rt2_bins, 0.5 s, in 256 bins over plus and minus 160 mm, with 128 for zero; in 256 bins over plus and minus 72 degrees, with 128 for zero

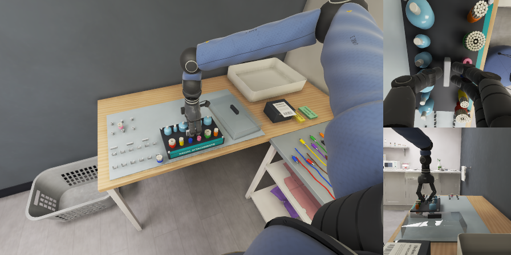R 697 -269 88, 1 0 -100, -100 6 -1, 17, tips 0 -21 176, 15 19 178, -15 19 178. Camera 131 -37 756, 63 -26 -73, -38 -93 0

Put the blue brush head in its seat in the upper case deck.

0 127 131 155 128 128 130 222 128 128 128 128 129 128 128 129 128
